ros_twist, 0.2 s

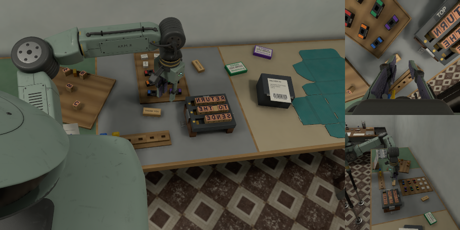R 614 -293 120, 0 -1 -100, -70 -71 1, 31. Base. Camera -33 -188 865, 59 -12 -80, -11 -99 7

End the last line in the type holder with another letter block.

twist: {linear: {x: 0.152, y: 0.242, z: 0.000}, angular: {x: 0.01, y: -0.03, z: 1.30}}
gripper: {position: 0.031}
cmd_vel: {linear: {x: 0.000, y: 0.000}, angular: {z: 0.00}}
